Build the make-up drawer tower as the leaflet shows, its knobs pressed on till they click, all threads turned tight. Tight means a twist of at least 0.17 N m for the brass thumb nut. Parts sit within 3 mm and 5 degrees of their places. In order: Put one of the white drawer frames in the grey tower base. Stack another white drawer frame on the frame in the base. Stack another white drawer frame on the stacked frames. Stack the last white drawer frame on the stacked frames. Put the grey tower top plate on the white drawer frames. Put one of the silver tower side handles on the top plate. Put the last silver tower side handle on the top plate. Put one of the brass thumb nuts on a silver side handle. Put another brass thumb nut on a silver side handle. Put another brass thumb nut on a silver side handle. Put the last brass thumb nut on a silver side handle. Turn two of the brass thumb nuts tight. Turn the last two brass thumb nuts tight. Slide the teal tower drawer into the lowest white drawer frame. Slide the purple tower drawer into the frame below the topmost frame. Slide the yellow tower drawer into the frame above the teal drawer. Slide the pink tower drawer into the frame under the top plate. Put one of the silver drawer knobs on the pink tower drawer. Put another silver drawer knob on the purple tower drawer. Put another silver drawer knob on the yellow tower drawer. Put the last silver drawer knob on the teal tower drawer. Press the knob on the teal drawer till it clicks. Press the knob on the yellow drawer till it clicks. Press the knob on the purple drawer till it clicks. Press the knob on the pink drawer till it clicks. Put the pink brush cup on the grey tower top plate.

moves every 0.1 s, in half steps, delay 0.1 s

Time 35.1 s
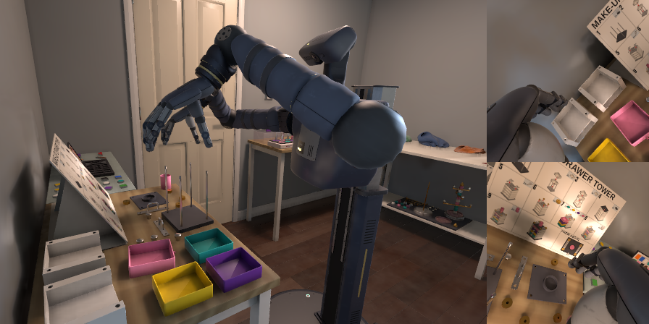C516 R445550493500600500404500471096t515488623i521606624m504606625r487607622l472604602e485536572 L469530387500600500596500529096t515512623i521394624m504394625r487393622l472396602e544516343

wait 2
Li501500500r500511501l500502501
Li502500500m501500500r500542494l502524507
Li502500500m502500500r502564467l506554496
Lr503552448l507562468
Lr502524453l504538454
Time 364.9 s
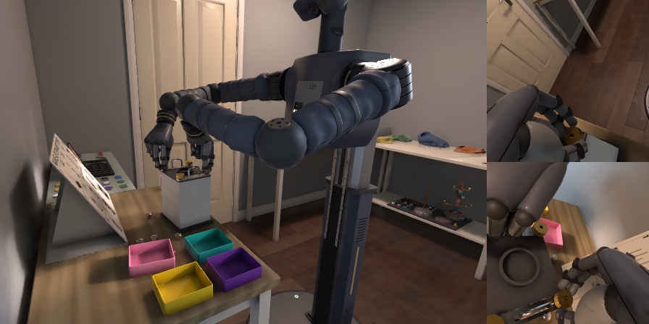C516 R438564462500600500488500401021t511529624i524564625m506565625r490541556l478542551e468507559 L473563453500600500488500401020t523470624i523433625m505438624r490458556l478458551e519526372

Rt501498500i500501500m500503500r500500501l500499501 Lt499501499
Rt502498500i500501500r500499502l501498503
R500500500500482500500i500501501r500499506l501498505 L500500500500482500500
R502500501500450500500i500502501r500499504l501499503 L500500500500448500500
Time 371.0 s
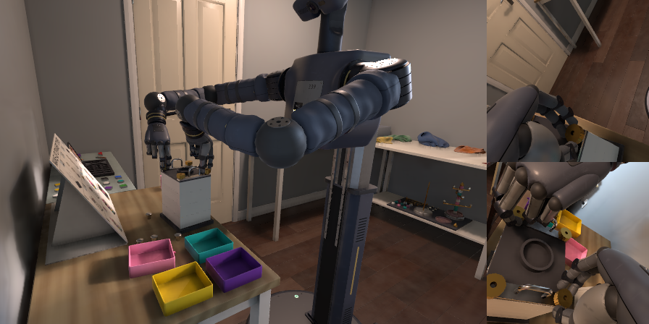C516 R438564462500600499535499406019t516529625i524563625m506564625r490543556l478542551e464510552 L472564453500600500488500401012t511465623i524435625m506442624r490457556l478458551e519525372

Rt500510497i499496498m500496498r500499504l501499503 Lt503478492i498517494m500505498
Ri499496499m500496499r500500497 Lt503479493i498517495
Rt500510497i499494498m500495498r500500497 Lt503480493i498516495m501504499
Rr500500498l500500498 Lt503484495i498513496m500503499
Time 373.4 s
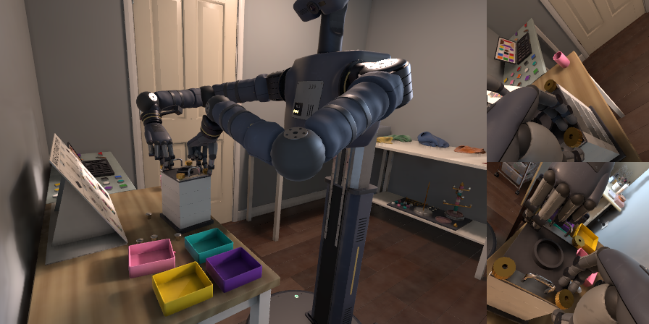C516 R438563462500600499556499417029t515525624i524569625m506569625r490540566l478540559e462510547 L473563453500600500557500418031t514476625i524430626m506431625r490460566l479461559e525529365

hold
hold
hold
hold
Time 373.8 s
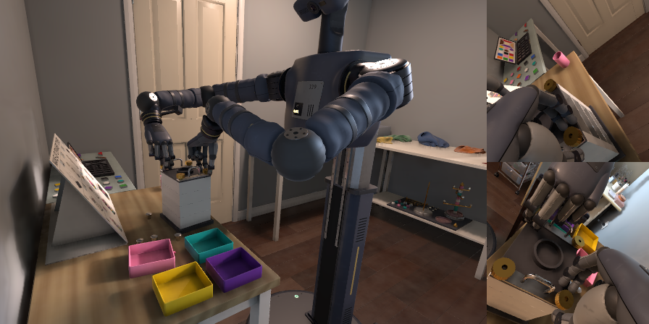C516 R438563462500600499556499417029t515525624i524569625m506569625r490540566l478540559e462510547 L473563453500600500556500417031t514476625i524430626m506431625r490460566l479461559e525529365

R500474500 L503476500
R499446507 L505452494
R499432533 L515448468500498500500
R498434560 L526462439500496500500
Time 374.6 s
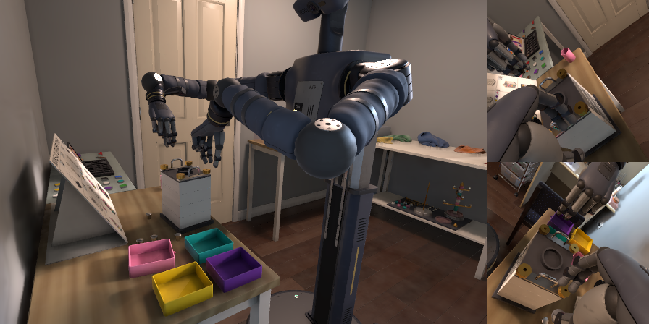C516 R437546478500600499553499415029t515525624i524569625m506569625r490540566l478540559e468503560 L480552437500600500560500420031t514476625i524430626m506431625r490460566l479461559e536523352

R496496607501530498500 L541488404500494500500
R496500607500532500500 L541488404500494500500
R496500607500534500500 L541488404500494497500
R496500607500532500500 L541488404500494497500
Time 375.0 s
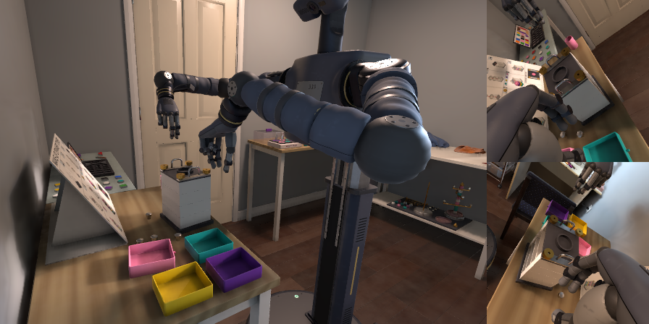C516 R437544500500600499535499406029t515525624i524569625m506569625r490540566l478540559e481500576 L489550416499600500563501422031t514476625i524430626m506431625r490460566l479461559e555520340

R497500597501530498500 L541488404500494500500
R498500580503526500500 L541488404500494500500
R498500554502518501500 L539488403498494499500
R498500534500510500500 L539490403498494499500
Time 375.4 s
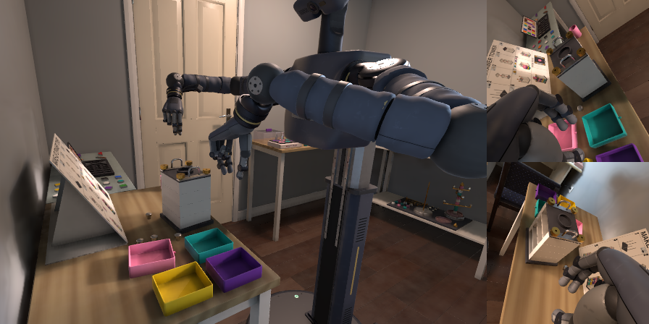C516 R436544521500600500513500401029t515525624i524569625m506569625r490540566l478540559e495497587 L497547396499600500567501425031t514476625i524430626m506431625r490460566l479461559e576515333

R498500516 L538490408500494500500
R499500504 L535490415501496498500
L526492436498496499500
L516496461
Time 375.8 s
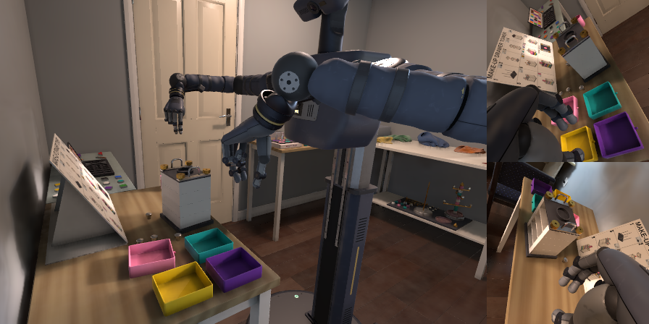C516 R436544525500600499509499400029t515525624i524569625m506569625r490540566l478540559e498497589 L505545376500600500570501428031t514476625i524430626m506431625r490460566l479461559e594508332

L507498482500498500500
hold
hold
hold
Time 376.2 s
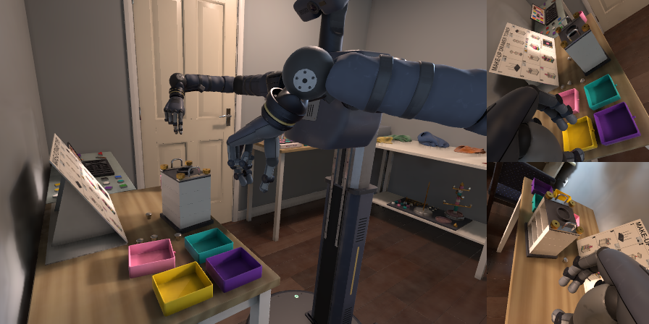C516 R436544525500600500509500400029t515525624i524569625m506569625r490540566l478540559e498497589 L507544371500600500571500429031t514476625i524430626m506431625r490460566l479461559e598506333

B498500503
B494500511
B487500523
R503498500 L506498499 B480499536
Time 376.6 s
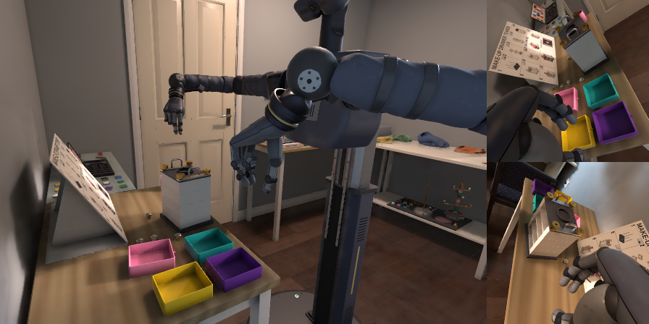C516 R436545524500600500511500401029t515525624i524569625m506569625r490540566l478540559e498497588 L510544371500600500572500430031t514476625i524430626m506431625r490460566l479461559e601506333

B473499548
R505496497 B468498557
L504498501500500500500 B463498564
B459497571
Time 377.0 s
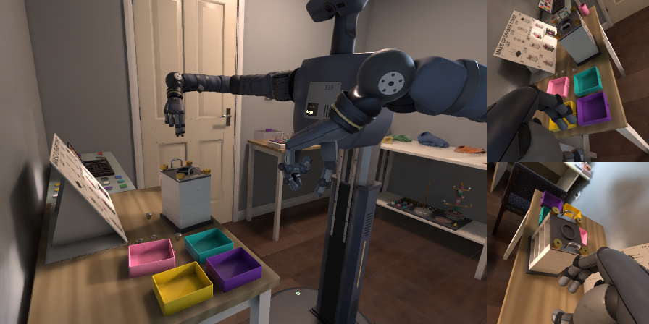C516 R441544508500600500525500403029t515525624i524569625m506569625r490540566l478540559e493497582 L536544368500600500581500442031t514476625i524430626m506431625r490460566l479461559e627506342

L502498501 B456497576
B454496580
B453496580
L502500501 B454496579
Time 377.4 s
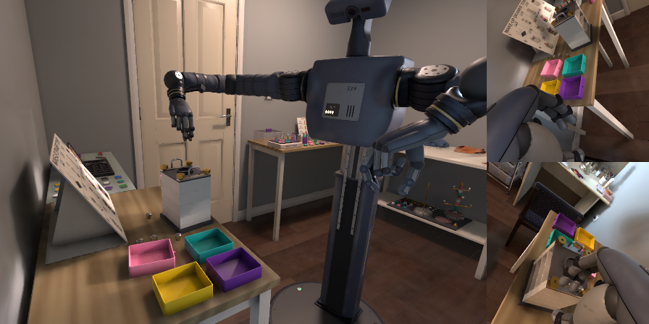C516 R452544486500600500546500411029t515525624i524569625m506569625r490540566l478540559e486497570 L577544371500600500592500461031t514476625i524430626m506431625r490460566l479461559e670506366

B456496575
R497502500 B458497571
B461497564
B466498557
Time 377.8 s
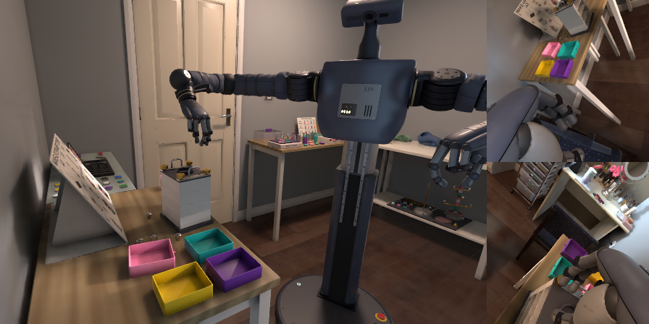C516 R468544468500600500564500423029t515525624i524569625m506569625r490540566l478540559e482497557 L616544383500600500598500483031t514476625i524430626m506431625r490460566l479461559e708506400

L497500500 B471498549
R497502500 B477498537
B484499526
R497502500 B492499514
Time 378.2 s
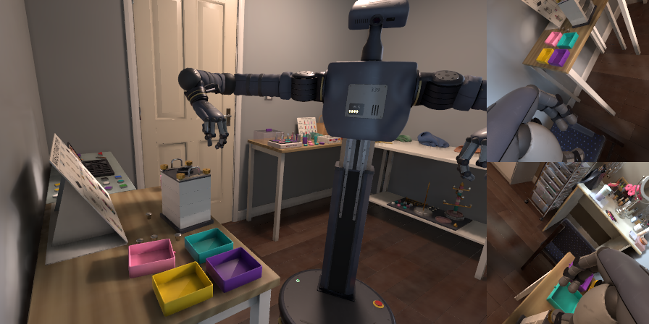C516 R480544459500600500574500433029t515525624i524569625m506569625r490540566l478540559e482497548 L638544396500600500600500496031t514476625i524430626m506431625r490460566l479461559e729506427

R494502501 L494500498 B498499503
R496502499 L494502495 B500499493
B500499483
B500499472
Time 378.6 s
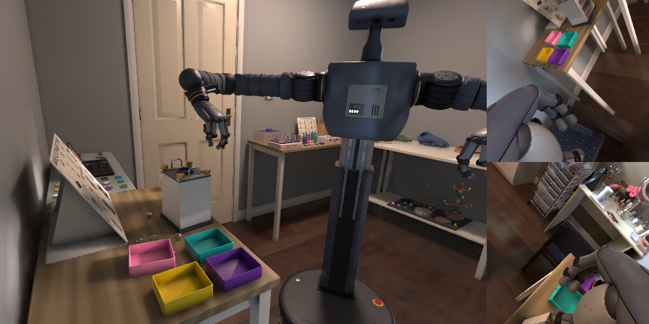C516 R480544461500600500574500433029t515525624i524569625m506569625r490540566l478540559e482497549 L637544396500600500600500496031t514476625i524430626m506431625r490460566l479461559e730506430

R501498506 B500499461
L498498503 B500499451
R499500502500502500500 B500499443
B500499436
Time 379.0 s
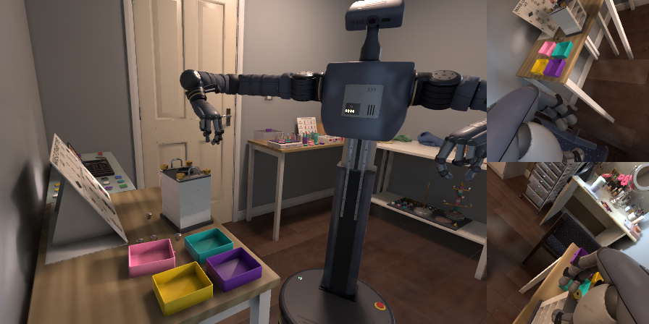C516 R474544479500600500565500424029t515525624i524569625m506569625r490540566l478540559e487497563 L622544395500600500599500484031t514476625i524430626m506431625r490460566l479461559e720506419

R499500502 B500499430
B500499425
L499500502500502500500 B500499422
B499499419
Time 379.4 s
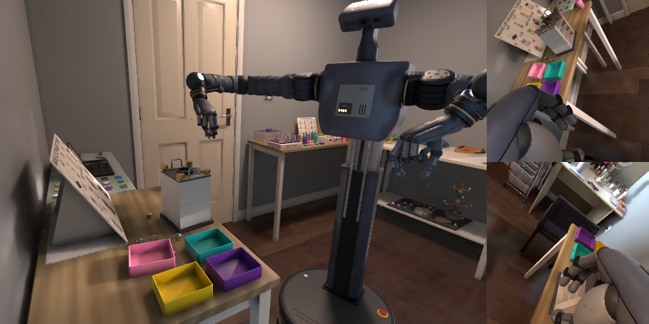C516 R469544510500600500547500412029t515525624i524569625m506569625r490540566l478540559e499496589 L596544397500600500593500463031t514476625i524430626m506431625r490460566l479461559e698506400

L500500500 B499499418
B499499418
B500499420
B499499424
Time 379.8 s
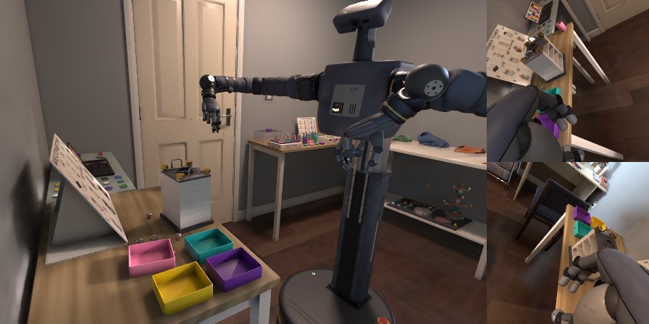C516 R472544546500600500525500403029t515525624i524569625m506569625r490540566l478540559e520496616 L568544406500600500581500442031t514476625i524430626m506431625r490460566l479461559e667506384

R500500500 B499499429
B499499435
B500499441
B499499450
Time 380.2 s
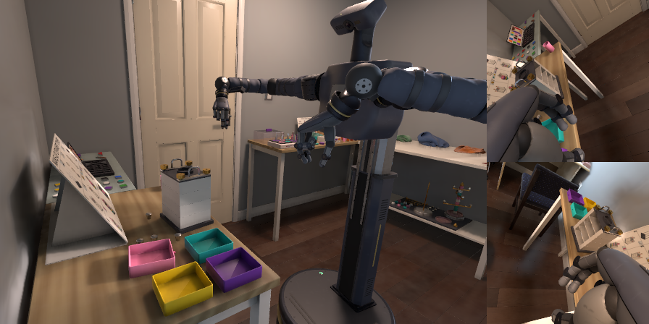C516 R481544576500600500504500400029t515525624i524569625m506569625r490540566l478540559e543496635 L546544419500600500567500426031t514476625i524430626m506431625r490460566l479461559e638506377

R500500497 L501500498 B499499459
B499499468
B500499478
L501500498500498500500 B499499489
